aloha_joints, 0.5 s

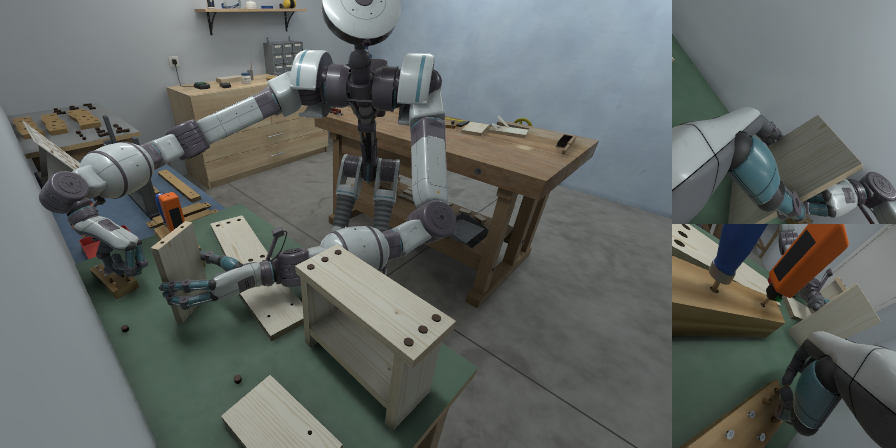R joints 89 48 -50 56 104 -84 -102, 851 -456 44, 27 4 -96, -12 99 0, 0, tips 24 45 133, 27 70 135, 9 54 85. L joints 76 15 -60 76 111 -5 26, 858 -235 119, -1 -100 2, -100 1 -1, 106, tips 22 2 154, 29 -125 155, 5 -124 155. Torso joints 421. Base. Camera 1363 277 646, -81 -24 -53, -28 96 0
[1.318, 0.254, -1.040, 1.327, 1.935, -0.093, 0.447, 0.89, 0.022, 0.002, 0.154, 0.029, -0.125, 0.155, 0.005, -0.124, 0.155, 1.557, 0.840, -0.873, 0.984, 1.806, -1.458, -1.789, 0.00, 0.024, 0.045, 0.133, 0.027, 0.070, 0.135, 0.009, 0.054, 0.085, 0.421, 0.000, 0.000, 0.000]

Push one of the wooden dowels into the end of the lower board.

[1.319, 0.255, -1.041, 1.329, 1.935, -0.092, 0.448, 0.77, 0.025, -0.042, 0.153, 0.029, -0.101, 0.159, 0.006, -0.107, 0.155, 1.595, 0.859, -0.854, 1.050, 1.788, -1.484, -1.689, 0.00, 0.024, 0.047, 0.132, 0.027, 0.069, 0.135, 0.008, 0.054, 0.085, 0.421, 0.000, 0.000, 0.000]
